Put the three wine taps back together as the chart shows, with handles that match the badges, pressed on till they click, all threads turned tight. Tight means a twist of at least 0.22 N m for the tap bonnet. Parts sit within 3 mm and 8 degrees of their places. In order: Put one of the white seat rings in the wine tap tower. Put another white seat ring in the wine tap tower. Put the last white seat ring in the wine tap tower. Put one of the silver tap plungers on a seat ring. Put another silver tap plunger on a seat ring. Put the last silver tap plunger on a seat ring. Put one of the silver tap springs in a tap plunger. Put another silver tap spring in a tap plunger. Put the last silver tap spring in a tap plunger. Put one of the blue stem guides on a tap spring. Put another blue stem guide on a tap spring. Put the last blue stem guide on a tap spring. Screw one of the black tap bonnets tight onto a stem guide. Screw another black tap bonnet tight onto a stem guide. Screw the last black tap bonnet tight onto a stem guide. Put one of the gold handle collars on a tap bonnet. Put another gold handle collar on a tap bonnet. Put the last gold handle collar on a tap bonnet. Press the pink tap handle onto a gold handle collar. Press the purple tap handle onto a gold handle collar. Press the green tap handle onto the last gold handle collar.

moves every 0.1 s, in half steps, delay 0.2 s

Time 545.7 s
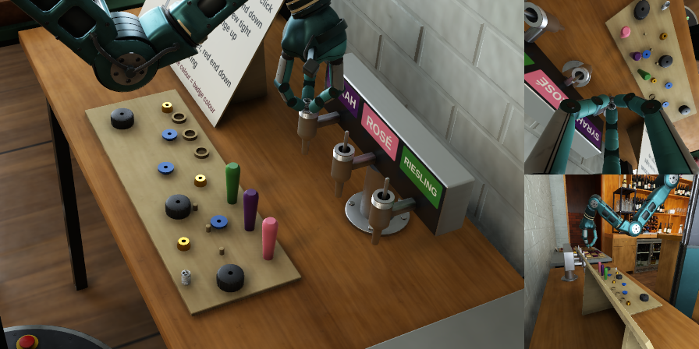C541 R530690514499600500419499558009t500487652i511506652m489506652e463663506

R533514481
R513516494
R502510499
hold
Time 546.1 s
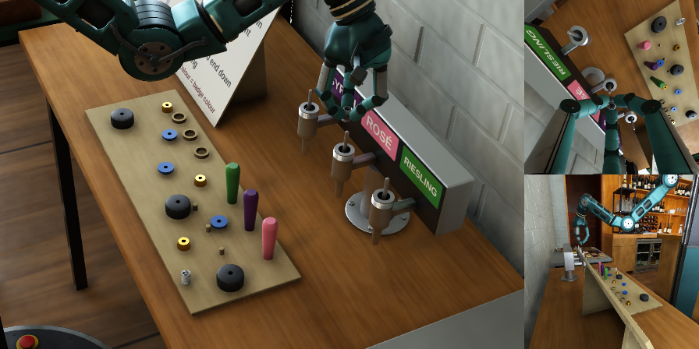C541 R540690507499600500418499557009t500487652i511506652m489506652e468660504

hold
hold
R502508499
R502516499
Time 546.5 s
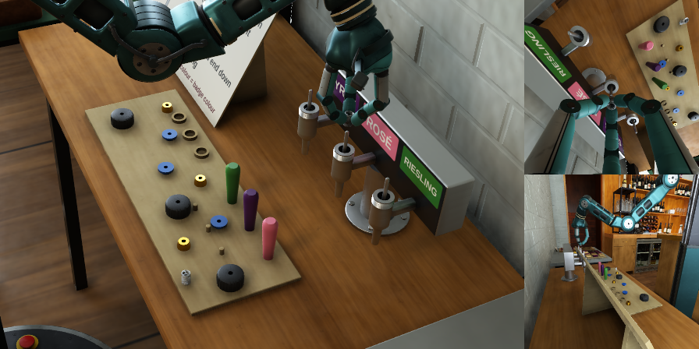C541 R540690507500600500418500557009t500487652i511506652m489506652e468660504

R502524499
R500528500
R500534500
R500538500
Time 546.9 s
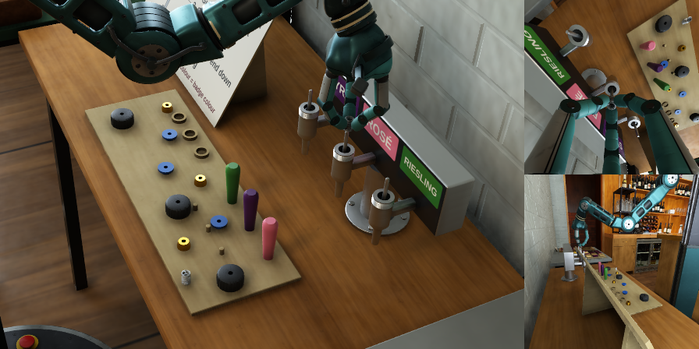C541 R541694507500600500418500557009t500487652i511506652m489506652e466661504

R500536500
R500528500
R500518500
R500510500
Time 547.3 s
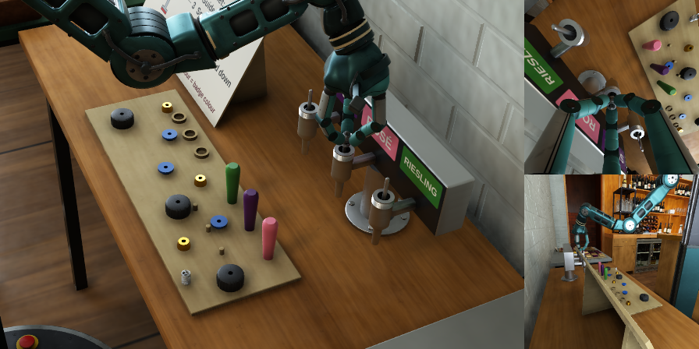C541 R541702507500600500418500557009t500487652i511506652m489506652e465663503

R500504500
hold
hold
Rt500504498i495497498m505497498
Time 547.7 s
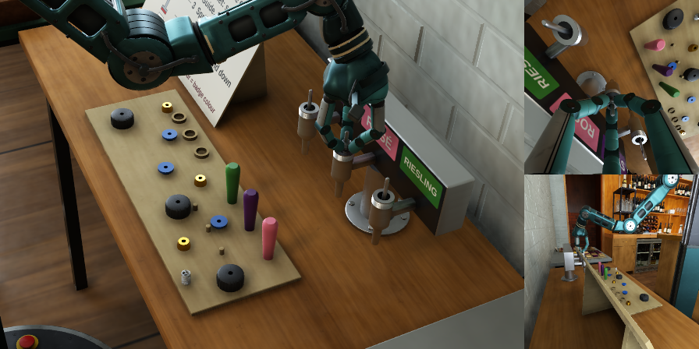C541 R541704507500600500418500557009t500487652i511506652m489506652e464663503

Rt500499500i499500500m501500500
R500498500i501500500m499500500
R499494498t500498500i501501500m499501500
R496476498i502501499m498501499
R490454495t500497500i502501500m498501500
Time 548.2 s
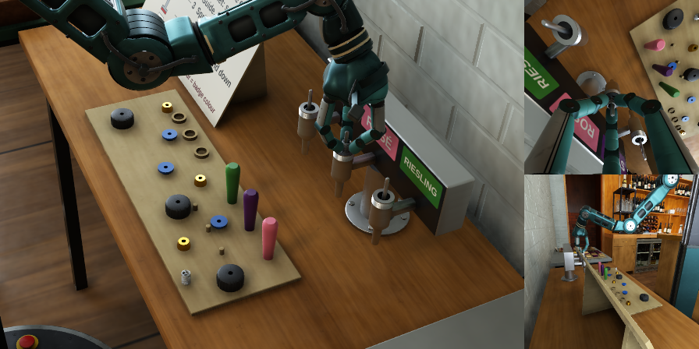C541 R541703507500600500418500557012t500485652i512507652m488507652e464663503

R470440483t500496500i503502500m497502500
R446438471i503502500m497502500
R425458457t500498500i503502500m497502500
R415482452t500499500
